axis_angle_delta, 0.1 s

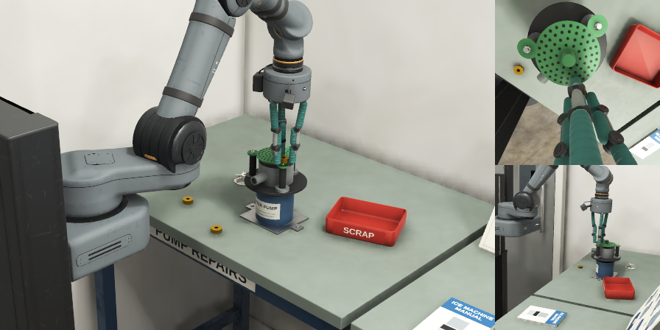R 557 -34 183, 0 0 -100, 100 -6 0, 23. Base. Camera -686 -1116 912, 66 63 -42, 70 -72 2

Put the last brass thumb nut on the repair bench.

position: -0.1 0.0 0.1; rotation: 0.02 0.00 1.00 30.0; gripper: 1.4
base: 0.0 0.0 0.0
